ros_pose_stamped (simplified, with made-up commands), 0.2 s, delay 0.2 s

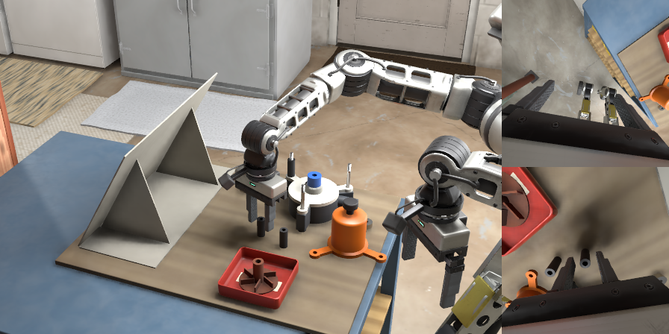R 557 -249 51, 0 0 -100, 47 -88 0, 40. L 434 213 233, 0 0 -100, 0 -100 0, 110. Base. Camera 949 947 963, -25 -81 -52, -95 30 -1
right_pose: {position: {x: 0.5572, y: -0.2492, z: 0.0512}, orientation: {x: -0.970, y: -0.242, z: 0.001, w: 0.001}}
right_gripper: {position: 0.0397}
left_pose: {position: {x: 0.4337, y: 0.2125, z: 0.2331}, orientation: {x: 1.000, y: 0.000, z: 0.000, w: 0.000}}
left_gripper: {position: 0.1100}
base: {forward: 0.0000, left: 0.0000, turn_left: 0.000}

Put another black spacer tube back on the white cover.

right_pose: {position: {x: 0.5574, y: -0.2490, z: 0.0436}, orientation: {x: -0.970, y: -0.242, z: 0.000, w: 0.001}}
base: {forward: 0.0001, left: 0.0000, turn_left: 0.000}
